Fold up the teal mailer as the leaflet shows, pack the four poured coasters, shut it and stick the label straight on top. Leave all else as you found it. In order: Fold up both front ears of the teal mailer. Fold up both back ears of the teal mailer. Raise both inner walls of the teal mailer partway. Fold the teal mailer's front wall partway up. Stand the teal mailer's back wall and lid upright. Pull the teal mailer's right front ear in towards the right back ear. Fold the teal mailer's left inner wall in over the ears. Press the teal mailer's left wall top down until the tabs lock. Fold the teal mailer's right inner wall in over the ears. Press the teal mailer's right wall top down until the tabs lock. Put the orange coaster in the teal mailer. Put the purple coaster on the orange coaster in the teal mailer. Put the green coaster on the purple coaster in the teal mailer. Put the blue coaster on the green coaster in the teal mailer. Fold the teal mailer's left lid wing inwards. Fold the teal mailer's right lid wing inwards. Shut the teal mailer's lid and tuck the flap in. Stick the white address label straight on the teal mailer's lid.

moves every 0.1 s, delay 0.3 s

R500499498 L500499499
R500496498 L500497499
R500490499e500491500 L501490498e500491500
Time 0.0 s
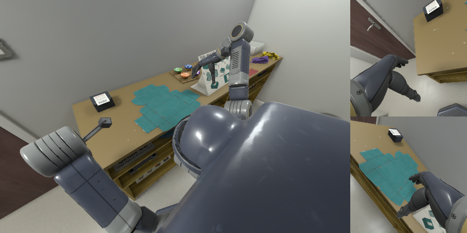C546 R537577398500600500413500549096t515488623i521606624m504606625r487607622l472604602e562580336 L423600294500600500587500451096t515512623i521394624m504394625r487393622l472396602e489603246 E440545

R501482499e500482500 L501482498e500483500
R501475498e500477501 L500476498e500477501
R501474498e499477501 L500475499e500476502
R500476498e499478501 L500477499e500477501
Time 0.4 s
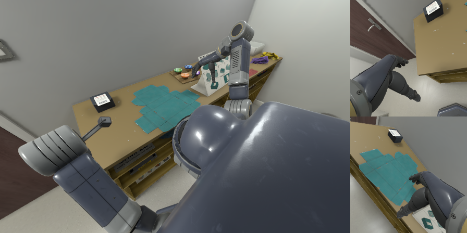C546 R537576398500600500413500549096t515488623i521606624m504606625r487607622l472604602e562581336 L423600294500600500587499451096t515512623i521394624m504394625r487393622l472396602e489603246 E440545

R500479499e500479500 L501479499e500479500
R500482499e500482499 L501483498e501482498
R500489498e500488498 L501489498e501488496
hold
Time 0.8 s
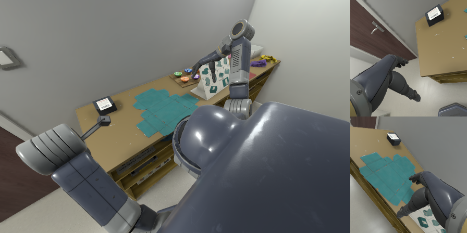C546 R537575398500600500413500549096t515488623i521606624m504606625r487607622l472604602e562580336 L423599294500600500587499451096t515512623i521394624m504394625r487393622l472396602e489602247 E440545

L500500499
R501499499
hold
hold
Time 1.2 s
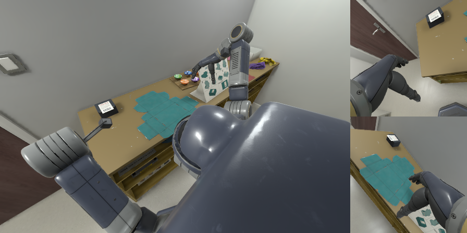C546 R537578398500600500413500549096t515488623i521606624m504606625r487607622l472604602e562580336 L423601294500600500587499451096t515512623i521394624m504394625r487393622l472396602e489603246 E440545

B501497496
B504490487
B508480474
B511470461
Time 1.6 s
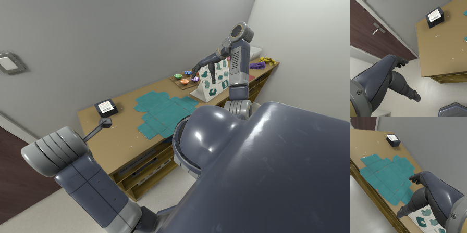C545 R537577398500600500413500549096t515488623i521606624m504606625r487607622l472604602e562580336 L423601294500600500587499451096t515512623i521394624m504394625r487393622l472396602e489603246 E440545

B513462449
B515455441
B517449434
B518446430
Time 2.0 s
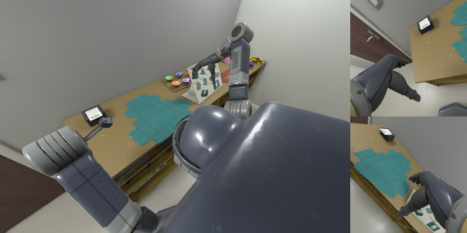C545 R537577399500600500413500549096t515488623i521606624m504606625r487607622l472604602e560580336 L424601295501600500587499451096t515512623i521394624m504394625r487393622l472396602e489603245 E440545

B518445428
B517446429
B516448432
B515453438
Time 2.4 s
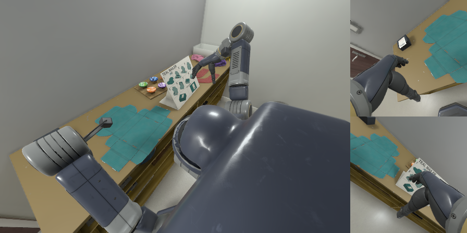C546 R537577398500600500413500549096t515488623i521606624m504606625r487607622l472604602e562580335 L424601294500600500587499451096t515512623i521394624m504394625r487393622l472396602e489603246 E440545

B514460446
B512468456
B509476468
B505486481
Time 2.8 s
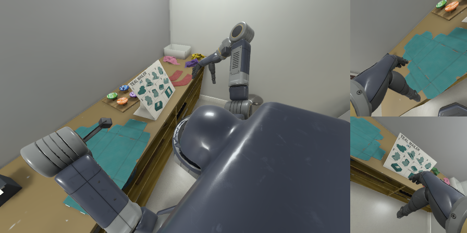C546 R537577398500600500413500549096t515488623i521606624m504606625r487607622l472604602e559580333 L423601293500600499587499451096t515512623i521394624m504394625r487393622l472396602e488603242 E440545

hold
hold
hold
hold
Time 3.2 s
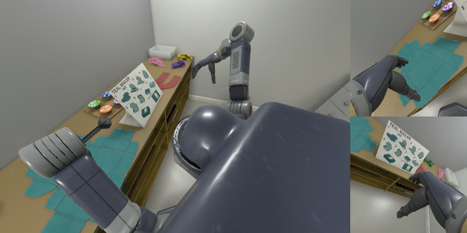C546 R537577397500600499413500549096t515488623i521606624m504606625r487607622l472604602e561580334 L423601293500600499587499451096t515512623i521394624m504394625r487393622l472396602e488603245 E440545

hold
hold
hold
hold
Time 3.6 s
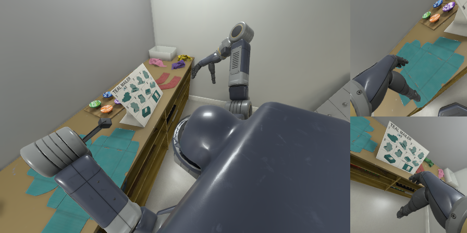C545 R537577398500600500413500549096t515488623i521606624m504606625r487607622l472604602e562580336 L423601294501600500587499451096t515512623i521394624m504394625r487393622l472396602e489603247 E440545

hold
hold
E504500
E521502
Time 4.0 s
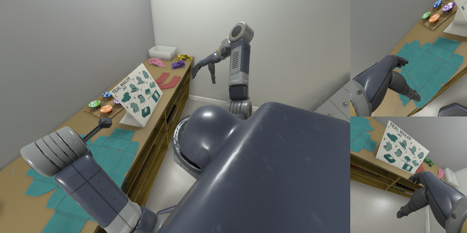C546 R537577398500600500413500549096t515488623i521606624m504606625r487607622l472604602e562580336 L423601294500600500587499451096t515512623i521394624m504394625r487393622l472396602e489603246 E440545

E550505
E584508
E613511
E633512
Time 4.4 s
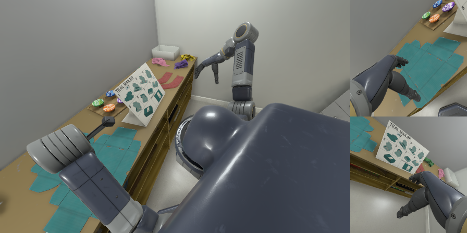C546 R545577396500600500415500553096t515488623i521606624m504606625r487607622l472604602e567580333 L426601297500600500585499447096t515512623i521394624m504394625r487393622l472396602e489603246 E442546

E640513
E633512
E614511
E583508
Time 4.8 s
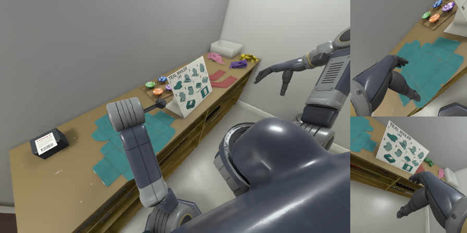C548 R616576357500600500450500586096t515488623i521606624m504606625r487607622l472604602e606579290 L466600324500600499550499414096t515512623i521394624m504394625r487393622l472396602e498602250 E470548

hold
hold
hold
hold
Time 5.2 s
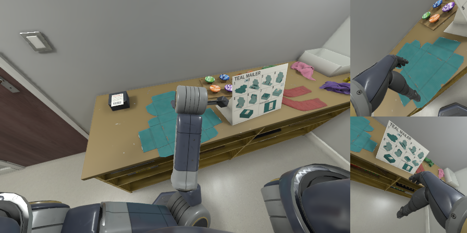C551 R661575290500600500494500600096t515488623i521606624m504606625r487607622l472604602e622578236 L512599330500600499506499400096t515512623i521394624m504394625r487393622l472396602e507601249 E497551

hold
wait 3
L499498500
L499496503502501499500
L499494506503503499500e496504509
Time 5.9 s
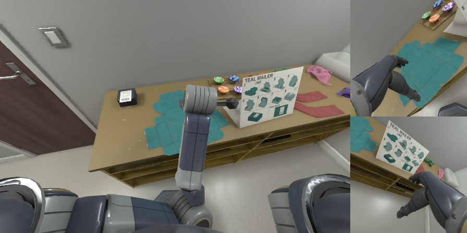C551 R663575283500600500499500600096t515488623i521606624m504606625r487607622l472604602e622578230 L516599329500600499501499400096t515512623i521394624m504394625r487393622l472396602e508601248 E499551

L499492509504505499500e494507515
L499490512505506499500e493507517
L499488514507507500500e490508520
L499487514508509500500e487509522
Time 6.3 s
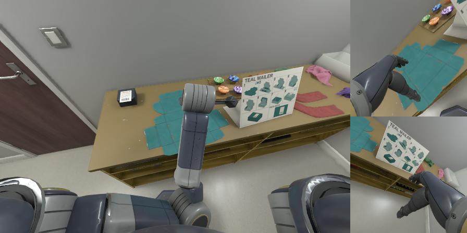C551 R663575283500600500499500600096t515488623i521606624m504606625r487607622l472604602e622578230 L516597331501600502498502400096t515512623i521394624m504394625r487393622l472396602e507601250 E499551

L499487514508511501500e485510525
L500488514509512502500e482511527
L500490514509514503500e478512528
L500493512508516504500e474512528
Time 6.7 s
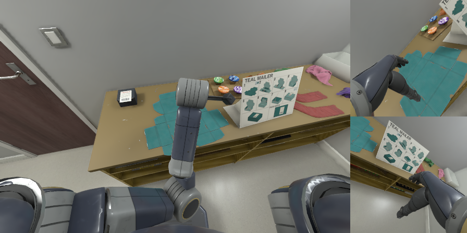C551 R663575283500600500499500600096t515488623i521606624m504606625r487607622l472604602e622578230 L516592338502599512486513402096t515512623i521394624m504394625r487393622l472396602e503605259 E499551

L499497509508517506500e471512527
L499502506507518507500e467512525
L499507504505518507500e465512523
L497510502504517507500e463510521
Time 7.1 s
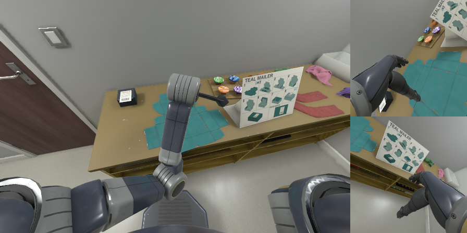C551 R663575283500600500499500600096t515488623i521606624m504606625r487607622l472604602e622578230 L517588345499597525464523410096t515512623i521394624m504394625r487393622l472396602e493609271 E499551

L494513501503515507500e462509519
L492515501501513505500e461508516
L489517501499511504500e461506514
L486517502498508503500e461504512
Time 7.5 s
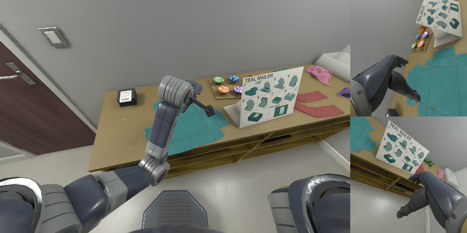C551 R663575283500600500499500600096t515488623i521606624m504606625r487607622l472604602e622578230 L515592347495594534437523426096t515512623i521394624m504394625r487393622l472396602e474616283 E499551

L485518501497506501500e462504508
L484520499496504500500e463503505
L483521497495503500500e464502503
L482523495494503501500e465502500
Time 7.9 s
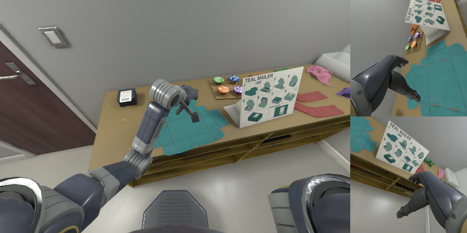C551 R663575283500600500499500600096t515488623i521606624m504606625r487607622l472604602e622578230 L510600348495595532427518435096t515512623i521394624m504394625r487393622l472396602e457618288 E499551

L482523494493503500500e467501498
L483523491492502499500e470501496
L484522489491501499500e473501494
L486521489491501499500e476500493
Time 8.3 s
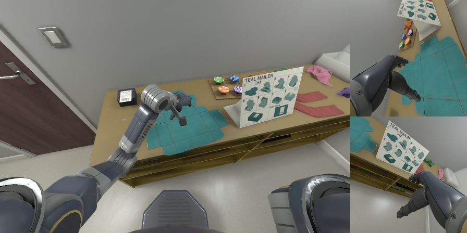C551 R663575283500600500499500600096t515488623i521606624m504606625r487607622l472604602e622578230 L504609346495597525424513436096t515512623i521394624m504394625r487393622l472396602e445619288 E499551

L487519489492501499500e478500493
L488517488493501499500e481501492
L490514489493501498500e484500493
L492512490494500498500e487500494
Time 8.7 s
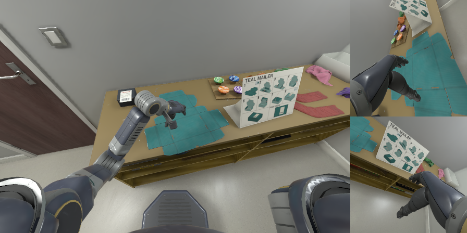C551 R664575283500600500499500600096t515488623i521606624m504606625r487607622l472604602e622578230 L498619342497599513423506437096t515512623i521394624m504394625r487393622l472396602e433620285 E499551

L493510491495500499500e490500495
L495507493496500499500e493500496
L496504496e496499498
L498502497499500500500
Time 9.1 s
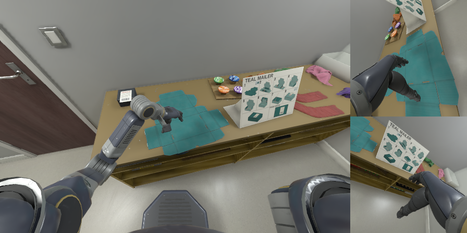C551 R664575283500600500499500600096t515488623i521606624m504606625r487607622l472604602e622578230 L494625337499600503422501437096t515512623i521394624m504394625r487393622l472396602e426620282 E499551

hold
L499499499
hold
hold
hold
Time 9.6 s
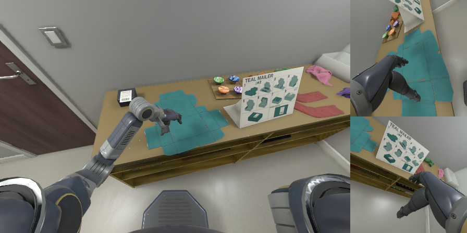C551 R664575283500600500499500600096t515488623i521606624m504606625r487607622l472604602e622578230 L494627335500600500422500437096t515512623i521394624m504394625r487393622l472396602e423620280 E499551

hold
L498499499
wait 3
Lm500501500
Li498500500m500515500r500508501l500501501
Li496500500m500547485r500538496l502520507
Li495500500m501556465r502563471l505552499
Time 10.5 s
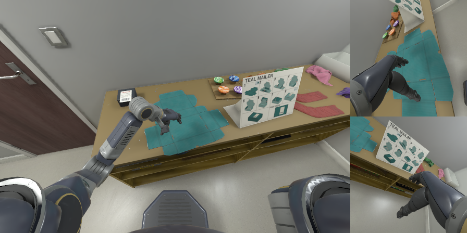C551 R664575283500600500499500600096t515488623i521606624m504606625r487607622l472604602e622578230 L493627336500600500422500437096t515512623i521394624m504394625r487393622l472396602e423620280 E499551

Lm502544453r502555450l507563472
Li498500500m502519463r502529451l505543452
Lr501506471
Ll500500480
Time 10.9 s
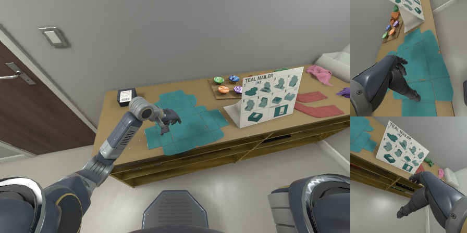C551 R664575283500600500499500600096t515488623i521606624m504606625r487607622l472604602e622578230 L493627336500600500422500437077t515512623i517395624m505446602r488445608l475432608e423620280 E499551

Lm500500498r501499497
Rm500499500 Ll501500498
Ri498500500m500485500r500492501l500499501 Lr500500499
Ri496500500m500453485r500462496l502480507
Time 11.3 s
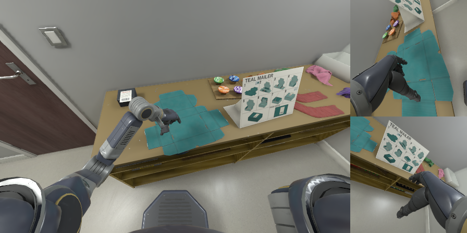C551 R664575283500600500499500600096t515488623i521606624m504606625r487607622l472604602e622578230 L493627336500600500422500437072t515512623i516395624m506456575r490460567l478461561e423620280 E499551

Ri495500500m501444465r502437471l505448499
Rm502456453r502445450l507437472
Ri498500500m502481463r502471451l505457452
Rr501494471
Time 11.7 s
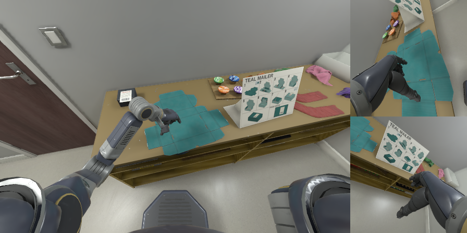C551 R664575283500600500499500600087t515488623i518605624m504574620r487583622l473593607e622578230 L493627336500600500422500437072t515512623i516395624m506456574r490460566l479461560e423620280 E499551

Rl500500480
Rr501501497
R489504505500496500500t500508501i499492501m500500499r500501498l501500498 L499501499t500492501i499508501
R472513516500490500500t500512501i499489501 L499504498t500488501i500511501
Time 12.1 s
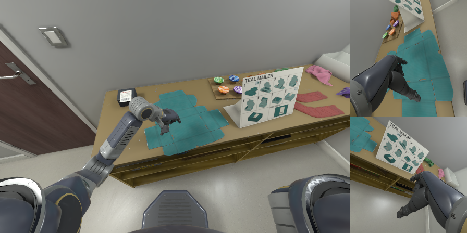C551 R664575283500600500499500600072t515488623i516605624m506544575r490540568l478539563e622578230 L493627336500600500422500437072t515512623i516395624m506456574r490460566l479461560e423620280 E499551

R460519524500485500500t500513501i500488501 L499507499t500488501i500512501
R456521526500483500500t500511498i500487492 L500508499t500490498i500513492
R456521526500483500500t500511491i500489491 L500508499t500489492
R456521525500483500500t500506493i500494492e492520510 L499508499t500494494
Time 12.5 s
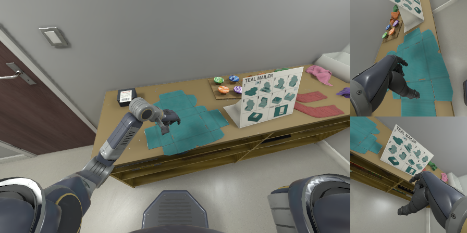C551 R656579288500600500489500599058t515497624i515596625m506544574r490540566l479539560e621582232 L493628335500600500422500437058t515503624i515404625m506456574r490460566l479461560e423620280 E499551

R456520525500483500500t500503494i500499496e494513503 L499508499t500496494i500502495
R457520525500484501500t500501498i500500499e494513505 L499508498t500498497i500501499
R457520526501484501500t500505499i501496499m500500499r500500499l500500499e494511507 L499507498t500495498i500505499m500500499r500500499l500500499
R456521526501483501500t499501497i500500499m500499500r500499500e495509507 L499507499t498499497i500500499m500501500r500499500
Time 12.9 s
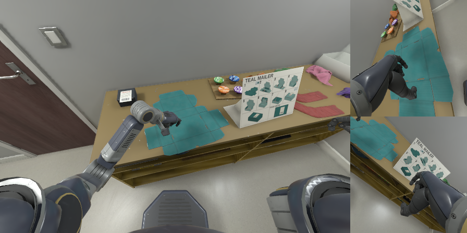C551 R637589299501600499464501593040t515509617i515584617m506544574r490540566l479539560e618592237 L493632335500600500422500437041t515492618i515415617m506456574r490460566l479461560e424622277 E499551

R457521526500484500500m500500501r500500501e495509511 L499507500t500500498
R457521526500484500500t500499498m500500501r500500501e497507513 L500506499t500501498m500500501
R457520526501483500500l500500501e499503512 L500505499i500499500l500500501
R457520525501483501500e498504517 L499506499
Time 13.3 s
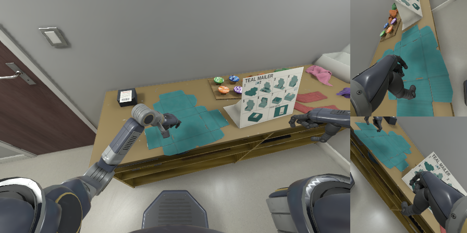C551 R616599313500600499440501580037t515511614i515583615m506543574r490540566l479539559e615598241 L493636335500600500422500437037t514489615i515418615m506457574r490460566l479461559e425624274 E499551

R456520525500484501500e495507523 L499506499r500501500
R456521525500484500500e493507526 L499505499
R457521526501484500500e493505528 L499505499
R457520526501484500500 L499506499
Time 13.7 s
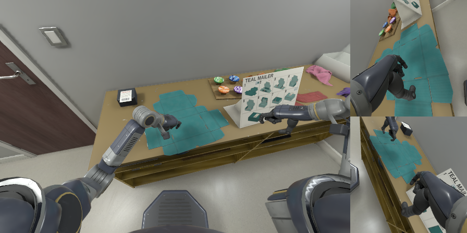C551 R598608324500600499421500562038t515511614i515584615m506543575r490540566l478539560e614600249 L494638335500600500422500437038t515489614i515417615m506456575r490459566l478461560e425625272 E499551

R457520525501484500500 L499506499
R457521525501483500500 L499505499
R457521526500483500500 L499505499
R457520526500484500500e487495536 L499505499
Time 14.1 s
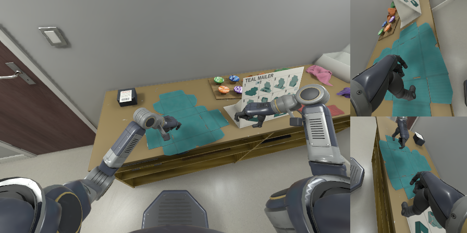C551 R581617334500600500410500543038t515511614i515584615m506543575r490540566l478539560e612601258 L494641335500600500422500437038t515489614i515417615m506456575r490460566l478461560e425625271 E499551

R457520525501484500500 L499505499
R458522524501484500500 L499505499
R465525520501487500500 L500505499
R477529514501492500500 L500505499
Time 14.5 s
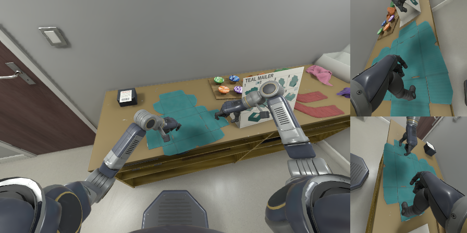C551 R563626346500600499402501519038t515511614i515584615m506543575r490540566l478539560e606601273 L494643335500600500422500437038t515489614i515417615m506456575r490460566l478461560e426626269 E499551

R488533507501496500500 L500505498
R495533501500498501500 L500505498
R499525499 L499504499
R500512499
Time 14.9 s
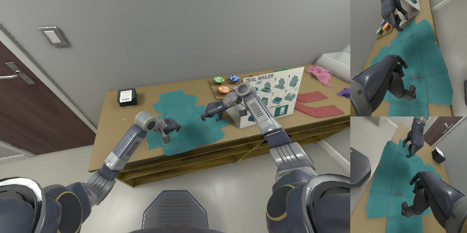C551 R550638354501600500400501503038t515511614i515584615m506543575r490540566l478539560e598601285 L494646335500600500422500437038t515489614i515417615m506456575r490460566l478461560e427627267 E499551

hold
hold
hold
hold
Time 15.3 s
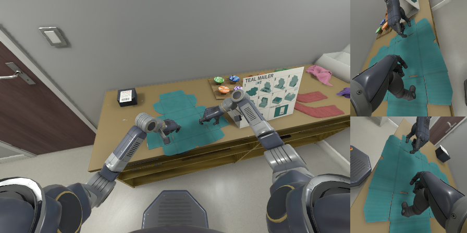C551 R549647354500600499400500501038t515511614i515584615m506543575r490540566l478539560e595604285 L494647335500600500422500437038t515489614i515417615m506456575r490460566l478461560e427628266 E499551

hold
R499498498
hold
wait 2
Le494497504
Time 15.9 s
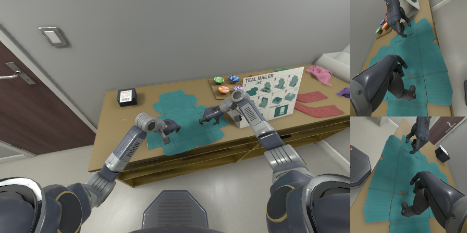C551 R549647354500600500400500501038t515511614i515584615m506543575r490540566l478539560e595604284 L494647335500600500422500437038t515489614i515417615m506456575r490460566l478461560e427628266 E499551

L500499499e485492509
Le479488512
Le478486514
Le477484515
Le477481516
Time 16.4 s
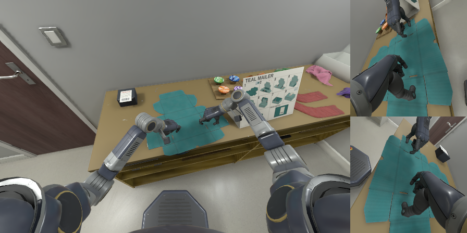C551 R549647354500600500400500501038t515511614i515584615m506543575r490540566l478539560e595604284 L494647335500600500422500437038t515489614i515417615m506456575r490460566l478461560e424626268 E499551

L500500499e482484513
Le492492506
hold
R500499499
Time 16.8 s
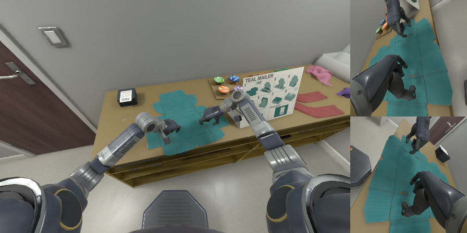C551 R549647354500600500400500501038t515511614i515584615m506543575r490540566l478539560e595604284 L494647335500600500422500437038t515489614i515417615m506456575r490460566l478461560e413618275 E499551

hold
hold
R500506500501500499500 L499506499
R501513501 L499512500
R500514500 L500513500
